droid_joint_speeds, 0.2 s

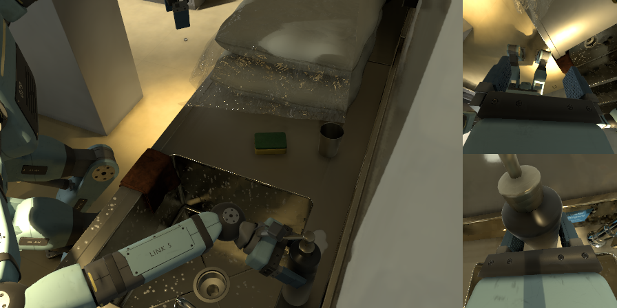R joints 65 83 -73 95 16 -57 85, 624 -752 427, 66 -66 -35, -71 -71 0, 59. L joints 113 7 -91 76 -68 98 -110, 589 -47 621, 0 0 -100, 0 -100 0, 94. Torso joints 172. Camera 400 -1028 1144, 21 63 -75, 94 -35 -4

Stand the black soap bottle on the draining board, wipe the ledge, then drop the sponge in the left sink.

[0.07, 0.00, 0.08, 0.06, 0.11, -0.10, -0.15, 0.52, 0.00, -0.01, 0.00, -0.02, 0.00, 0.00, -0.01, 0.00, 0.000]
